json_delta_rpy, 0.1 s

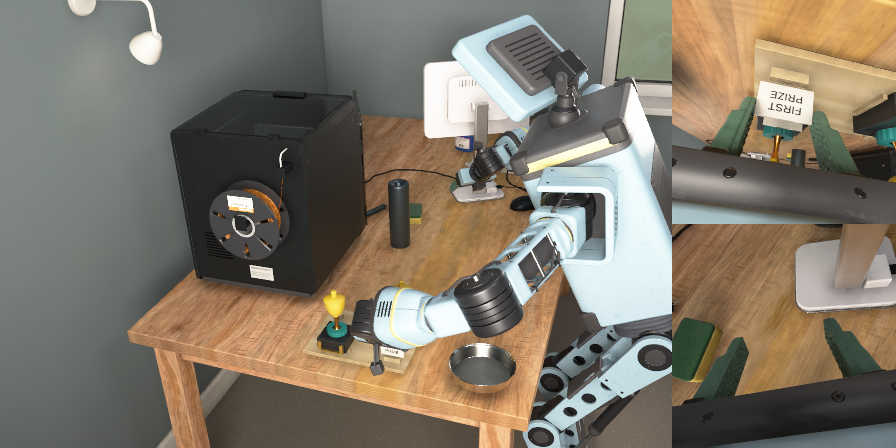R 444 -444 110, 48 -58 -66, -77 -64 0, 76. L 413 363 66, 2 -64 -77, 100 2 1, 55. Base. Camera -60 1604 1082, 38 -80 -46, -91 -40 -7

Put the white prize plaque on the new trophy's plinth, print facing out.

{"left": {"position": {"x": 8.0, "y": 5.0, "z": 5.6}, "grip": 0.41}}
